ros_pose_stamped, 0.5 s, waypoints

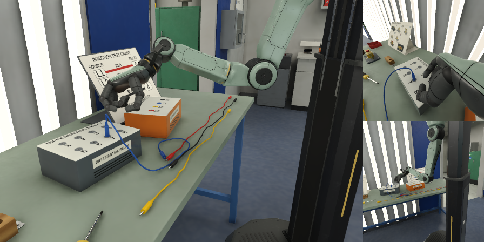R 669 108 142, 6 60 -80, 100 -7 2, 10, tips 22 35 129, 24 77 131, 8 52 89, -13 49 79. Base. Camera 584 905 400, -11 -93 -34, -99 12 0
pose: {position: {x: 0.6694, y: 0.1080, z: 0.1423}, orientation: {x: -0.691, y: -0.648, z: -0.240, w: 0.211}}
gripper: {position: 0.0102}
thumb: {thumb_x: 0.0223, thumb_y: 0.0353, thumb_z: 0.1289}
index: {index_x: 0.0236, index_y: 0.0769, index_z: 0.1306}
middle: {middle_x: 0.0080, middle_y: 0.0523, middle_z: 0.0894}
ring: {ring_x: -0.0135, ring_y: 0.0488, ring_z: 0.0795}
base: {forward: 0.0000, left: 0.0000, turn_left: 0.000}

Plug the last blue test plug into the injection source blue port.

pose: {position: {x: 0.5728, y: 0.0951, z: 0.1075}, orientation: {x: -0.623, y: -0.779, z: -0.052, w: 0.055}}
gripper: {position: 0.0104}
thumb: {thumb_x: 0.0229, thumb_y: 0.0351, thumb_z: 0.1287}
index: {index_x: 0.0236, index_y: 0.0768, index_z: 0.1307}
middle: {middle_x: 0.0080, middle_y: 0.0523, middle_z: 0.0897}
ring: {ring_x: -0.0135, ring_y: 0.0487, ring_z: 0.0793}
base: {forward: 0.0000, left: 0.0000, turn_left: -0.001}
